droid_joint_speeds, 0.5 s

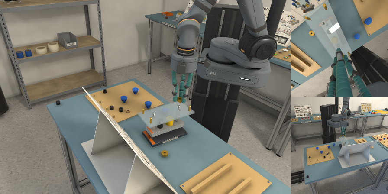R joints -46 109 19 131 -9 35 -47, 293 -131 170, 0 0 -100, -44 -90 0, 26. Torso joints 868. Base. Camera 1089 20 678, -79 -30 -54, -37 93 2

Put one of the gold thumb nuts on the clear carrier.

[0.00, 0.00, 0.06, 0.01, 0.02, -0.07, 0.01, 0.85, 0.000, 0.000, 0.000, 0.000]
